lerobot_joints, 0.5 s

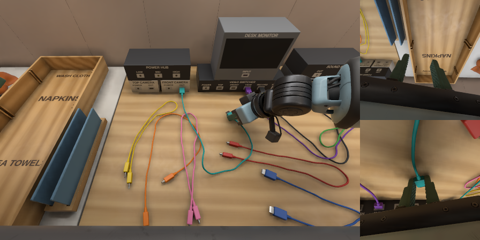R joints 137 49 -123 118 65 -44 50, 541 -185 15, 43 26 -87, -51 86 0, 19. L joints 138 76 -78 114 99 -100 25, 460 389 236, 26 -7 -96, 26 97 0, 45. Torso joints 337. Base. Head 0 53. Camera 210 0 429, 60 0 -80, 0 -100 0
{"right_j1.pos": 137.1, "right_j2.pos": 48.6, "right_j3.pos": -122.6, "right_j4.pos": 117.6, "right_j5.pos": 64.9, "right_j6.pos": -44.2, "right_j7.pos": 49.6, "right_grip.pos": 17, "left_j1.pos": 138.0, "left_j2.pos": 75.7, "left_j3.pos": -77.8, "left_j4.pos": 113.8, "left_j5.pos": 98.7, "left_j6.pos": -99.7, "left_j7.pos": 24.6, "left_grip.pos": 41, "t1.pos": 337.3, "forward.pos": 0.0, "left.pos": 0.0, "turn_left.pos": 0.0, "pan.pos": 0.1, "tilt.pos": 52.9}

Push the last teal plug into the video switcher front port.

{"right_j1.pos": 140.2, "right_j2.pos": 49.0, "right_j3.pos": -120.6, "right_j4.pos": 118.0, "right_j5.pos": 69.2, "right_j6.pos": -47.9, "right_j7.pos": 49.7, "right_grip.pos": 0, "left_j1.pos": 138.0, "left_j2.pos": 75.7, "left_j3.pos": -77.8, "left_j4.pos": 113.8, "left_j5.pos": 98.7, "left_j6.pos": -99.7, "left_j7.pos": 24.6, "left_grip.pos": 41, "t1.pos": 337.2, "forward.pos": 0.1, "left.pos": 0.0, "turn_left.pos": 0.0, "pan.pos": 0.1, "tilt.pos": 52.8}
